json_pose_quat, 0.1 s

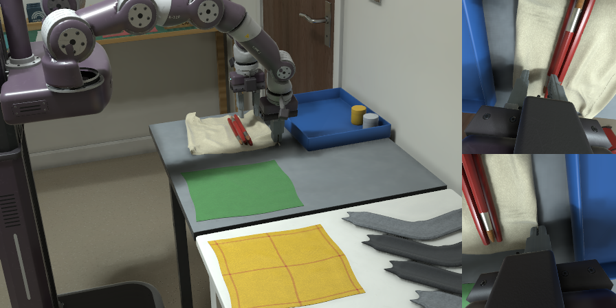R 581 -71 20, 0 21 -98, 100 0 0, 2. L 540 61 48, 0 -2 -100, -100 3 0, 35. Base. Camera 70 -1647 766, 21 88 -43, 97 -25 -5
{"right": {"position": [0.581, -0.071, 0.020], "rotation": [0.075, -0.702, -0.704, -0.074], "gripper": 0.002}, "left": {"position": [0.540, 0.061, 0.048], "rotation": [0.008, 0.698, -0.716, 0.008], "gripper": 0.035}, "base": [0.000, 0.000, 0.000]}

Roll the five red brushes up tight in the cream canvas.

{"right": {"position": [0.582, -0.071, 0.020], "gripper": 0.001}, "left": {"position": [0.550, 0.073, 0.045], "rotation": [0.005, 0.701, -0.714, 0.009], "gripper": 0.030}}
